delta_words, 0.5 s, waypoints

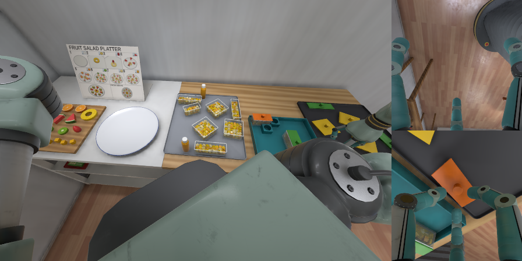R 649 523 294, -1 100 0, 22 0 -98, 37, tips 0 -26 146, 23 14 147, -23 13 146. L -470 310 -34, 0 100 0, 85 0 52, 142, tips 0 82 147, 71 -41 147, -71 -41 147. Base. Head -31 54. Camera 584, 0 81 58, 100 0 0

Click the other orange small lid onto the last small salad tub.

R right 4 down 8 tipaway 0 open 1t500500500i501500499m500500500 L right 0 tipaway 0 B500500500
